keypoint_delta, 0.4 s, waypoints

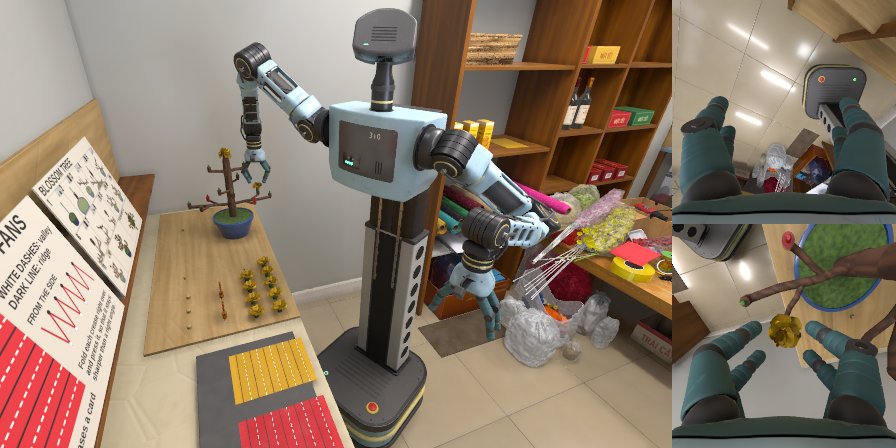R -326 526 1393, 0 100 1, -99 0 -11, 44, tips 19 -30 131, 19 30 131, -19 30 131, -19 -30 131. L 295 535 587, 0 100 0, -76 0 65, 112, tips 19 66 131, 19 -66 131, -19 -66 131, -19 66 131. Base. Camera 751, 1 47 88, 100 -2 0

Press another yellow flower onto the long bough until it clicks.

R544458550496499499505499499i500501500m500500500r500500500 L500500499500500501500501501 B500500500
